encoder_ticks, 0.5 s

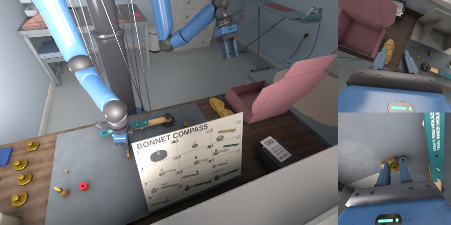R joints -7 6 88 0 -94 -57, 476 -166 74, 1 0 -100, -90 44 -1, 26. L joints 40 4 135 25 -107 154, 444 408 346, 61 0 -79, 0 -100 0, 45. Torso joints 752. Base. Camera 855 -206 689, -54 38 -75, 53 85 4
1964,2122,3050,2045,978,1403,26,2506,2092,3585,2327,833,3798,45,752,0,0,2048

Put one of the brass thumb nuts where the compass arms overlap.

1856,2069,3131,2047,947,1069,17,2506,2092,3586,2327,833,3798,45,752,0,0,2048
